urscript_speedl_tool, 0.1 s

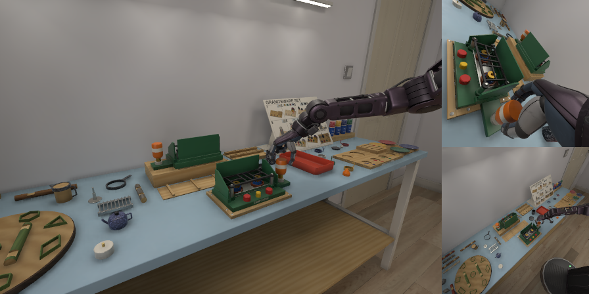R 210 267 696, 1 100 0, -92 1 40, 43, tips 13 12 104, 20 67 105, 5 67 105, -8 33 54, -18 32 48. Base. Camera 355, 0 29 96, 100 1 0

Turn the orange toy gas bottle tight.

speedl(in_tool([-0.005, 0.000, 0.002, 0.04, 0.01, -1.63]), a=5)
rq_move(123)
set_thumb([0.000, 0.000, 0.000])
set_index([0.000, 0.000, 0.000])
set_middle([0.000, 0.000, 0.000])
set_ring([0.000, 0.000, 0.000])
set_little([0.000, 0.000, 0.000])
set_base([0.000, 0.000, 0.00])
